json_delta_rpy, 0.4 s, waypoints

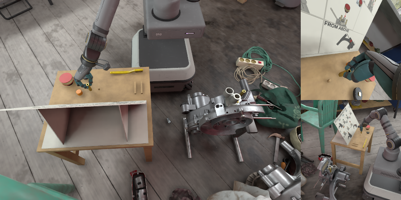R 441 -378 463, 0 0 -100, 50 -86 0, 6, tips 13 29 104, 20 46 105, 5 48 105. Base. Camera 881 -108 1099, -48 1 -88, 4 100 -1

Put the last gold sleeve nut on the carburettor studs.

{"arm": {"position": {"x": 0.7, "y": 5.5, "z": 47.6}, "rotation": {"roll": -0.5, "pitch": -0.2, "yaw": 1.0}, "grip": 0.00, "thumb": {"thumb_x": 0.7, "thumb_y": 8.0, "thumb_z": -2.5}, "index": {"index_x": -0.5, "index_y": -2.4, "index_z": -1.0}, "middle": {"middle_x": 0.4, "middle_y": -4.9, "middle_z": -2.4}}, "base": {"forward": -0.2, "left": 0.0, "turn_left": 0.0}}
